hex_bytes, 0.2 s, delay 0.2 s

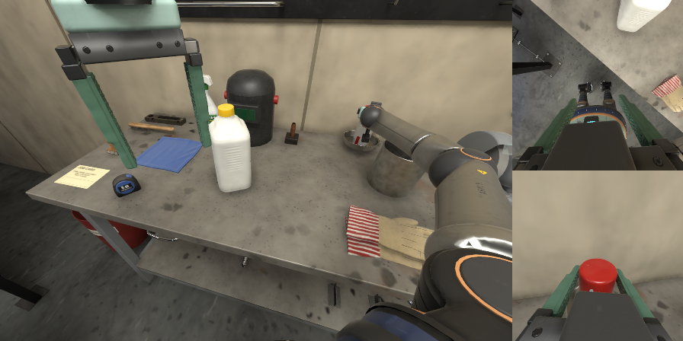R 464 318 745, 48 27 83, 87 0 -50, 65. L -108 132 203, 0 100 0, 87 0 50, 80. Camera 1391, 0 65 76, 100 0 0

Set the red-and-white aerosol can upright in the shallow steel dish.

800800800800800800046800800800800800800000
